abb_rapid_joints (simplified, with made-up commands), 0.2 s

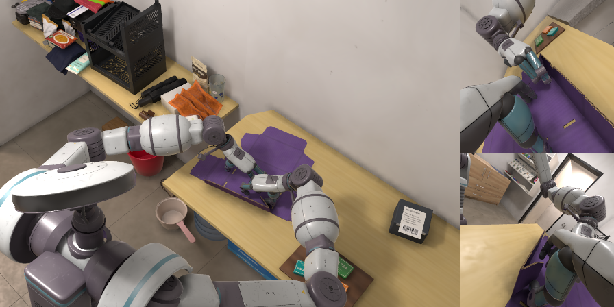R joints 67 41 -68 82 115 -66 -84, 671 -103 922, 4 26 -97, -27 93 24, 35, tips 23 20 140, 23 96 141, 8 54 93. L joints 66 30 -64 88 73 -57 -42, 728 -6 921, 21 1 -98, -11 99 -1, 114, tips 21 9 153, 30 -126 155, 6 -125 155. Torso joints 550. Base. Camera -294 -599 2486, 53 34 -77, 57 -82 3
T_ROB_R: MoveAbsJ [67.3,41.1,-67.7,81.9,114.9,-66.2,-83.9], v10, fine, tool0;
T_ROB_R: g_MoveTo 35.0;
T_ROB_R: Set_thumb [22.7,19.8,139.7];
T_ROB_R: Set_index [23.3,96.3,141.3];
T_ROB_R: Set_middle [8.3,54.1,93.0];
T_ROB_L: MoveAbsJ [65.6,30.0,-63.9,87.8,73.1,-57.3,-41.6], v10, fine, tool0;
T_ROB_L: g_MoveTo 113.7;
T_ROB_L: Set_thumb [20.8,8.7,152.8];
T_ROB_L: Set_index [30.0,-125.5,154.7];
T_ROB_L: Set_middle [5.8,-125.2,154.6];
Set_torso [549.8];
Set_base [0.0,0.0,0.0];

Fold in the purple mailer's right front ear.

T_ROB_R: MoveAbsJ [66.0,42.5,-67.4,85.7,113.2,-61.2,-78.9], v100, fine, tool0;
T_ROB_R: g_MoveTo 34.3;
T_ROB_R: Set_thumb [22.8,20.2,139.6];
T_ROB_R: Set_index [23.3,96.2,141.1];
T_ROB_R: Set_middle [8.3,54.1,92.3];
T_ROB_L: MoveAbsJ [66.5,29.0,-65.7,86.8,71.0,-59.2,-40.8], v80, fine, tool0;
T_ROB_L: g_MoveTo 110.1;
T_ROB_L: Set_thumb [21.8,8.7,152.8];
T_ROB_L: Set_index [35.0,-117.6,156.8];
T_ROB_L: Set_middle [5.9,-125.0,154.5];
Set_torso [548.5];
